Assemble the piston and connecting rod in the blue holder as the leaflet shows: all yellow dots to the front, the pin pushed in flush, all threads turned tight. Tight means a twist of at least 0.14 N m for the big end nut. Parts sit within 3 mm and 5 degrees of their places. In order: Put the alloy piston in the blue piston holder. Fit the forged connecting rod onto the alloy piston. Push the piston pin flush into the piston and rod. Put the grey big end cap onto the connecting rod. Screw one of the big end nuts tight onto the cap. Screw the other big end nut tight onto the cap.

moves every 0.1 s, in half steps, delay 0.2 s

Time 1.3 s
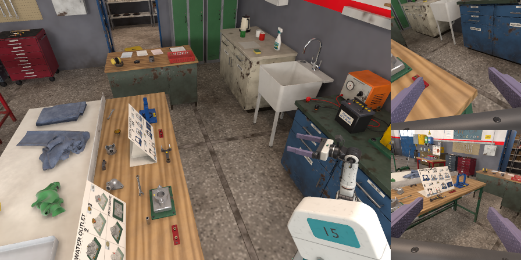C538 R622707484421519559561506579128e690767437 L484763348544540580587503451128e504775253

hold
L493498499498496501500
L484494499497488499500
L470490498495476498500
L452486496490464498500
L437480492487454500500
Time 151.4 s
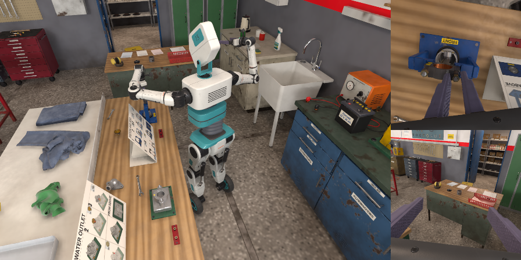C538 R557667768433519572574506567128e615728710 L386756680500600500567500425020e391699606

L500500500502386499500
L500500500500386500500
L500500500500384500500
L502500499500384500500
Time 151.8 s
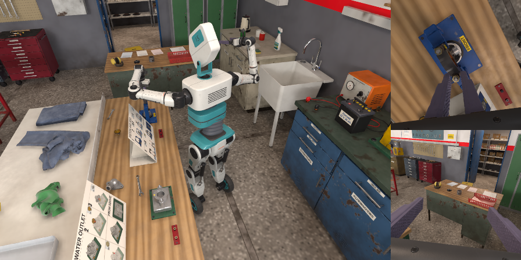C538 R557667768433519572574506567128e615728710 L386756680500600500600500503020e391698606

L500500500500384500500
L500500500500384500500
L500500500500386500500
L500500500500386500500
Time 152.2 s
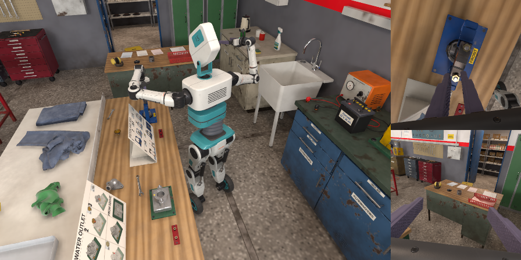C538 R557667768433519572574506567128e615728710 L386756680500600500562500579020e391699606

L500500500500384500500
L500500500500384500500e500494500
L500500500500384500500
L500500500500392500480
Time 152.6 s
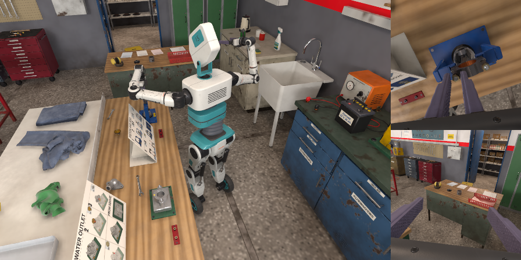C538 R557667768433519572574506567128e615728710 L386756680500600500479500598020e391699606

L500502500499434498500
L500500500499478498500
L500500500500496500500
hold
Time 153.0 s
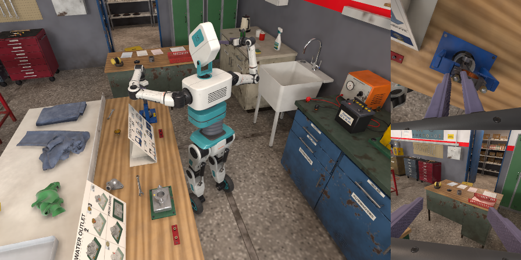C538 R557667768433519572574506567128e615728710 L386756680500600500426500567013e391698606

hold
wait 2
L500500500500550500500
L500500500500598500500
L500500500500614500500
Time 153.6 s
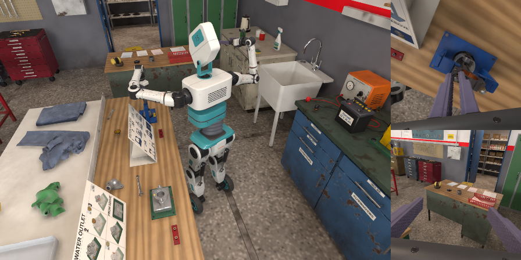C538 R557667768433519572574506567128e615728710 L386756680500600500429500570012e391698606

L500500500500614500500
L500500500500614500500
L500500500500616500500
L500500500500616500500
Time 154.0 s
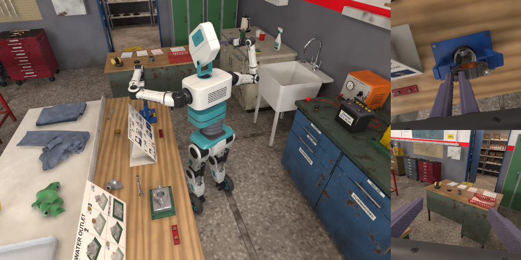C538 R557667768433519572574506567128e615728710 L386756680500600500507500600012e391699606

L500500500500616500500e500496500
L500500500500616500500
L500500500500614500500
L500500500500614500500
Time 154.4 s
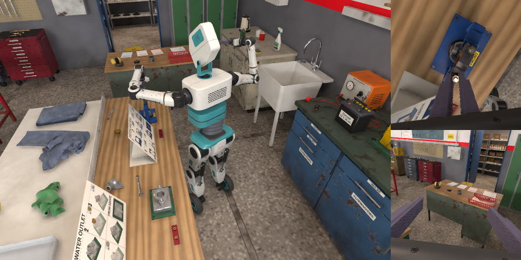C538 R557667768433519572574506567128e615728710 L386756680500600500581500559012e391699606

L500500500500616500500
L500500500500616500500
L500500500500614500500
L500500500500614500500
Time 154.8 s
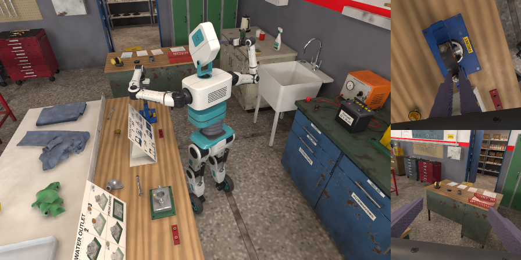C538 R557667768433519572574506567128e615728710 L386756680500600500597500476012e391699606

L500500500500616500500
L500500500500616500500
L500500500500616500500e500494500
L500500500500616500500
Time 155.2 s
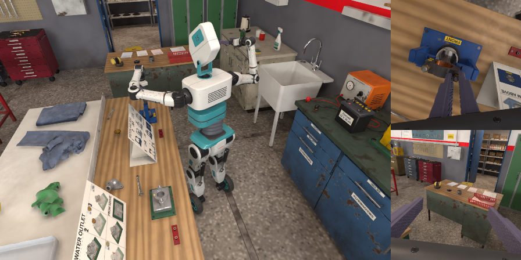C538 R557667768433519572574506567128e615728710 L386756680500600500544500410012e391700606

L500500500500614500500
L502500499500614500500
L502500499500616500500
L500500500500616500500
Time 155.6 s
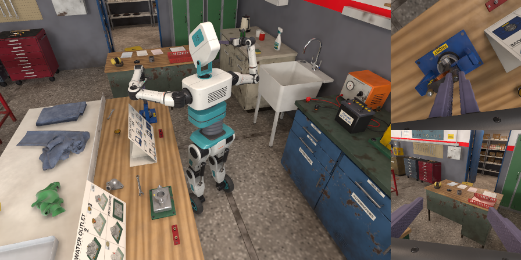C538 R557667768433519572574506567128e615728710 L386756680500600500460500408012e391699606

L500500500500608500510
L500500500500566500508
L500500500498524501500
hold
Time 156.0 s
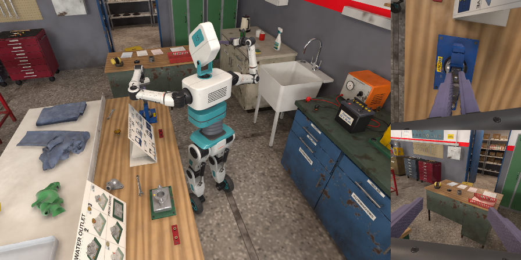C538 R557667768433519572574506567128e615728710 L386757680501600500405501468020e391700606

L500500500501492502500
L500500500500450500500
L500500500500408500500
L500500500500388500500
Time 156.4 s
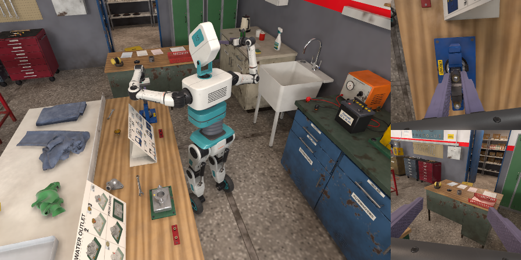C538 R557667768433519572574506567128e615728710 L386757680500600500407500463020e391700606

L500500500500384500500e500496496
L500500500500384500500
L500500500500384500500
L500500500502386499500
